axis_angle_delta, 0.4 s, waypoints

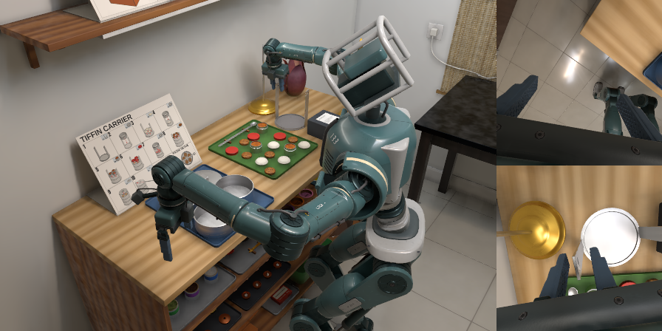R 469 -638 160, -6 -25 -97, -97 25 0, 30. L 443 451 241, 1 1 -100, 0 -100 -1, 110. Base. Camera -2 1194 1050, 26 -78 -57, -95 -30 -3

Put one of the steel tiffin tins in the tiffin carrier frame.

right position: -0.1 1.3 7.3; rotation: 0.14 0.30 0.94 2.6
left position: 0.0 0.0 0.0
base: 0.0 0.0 0.0
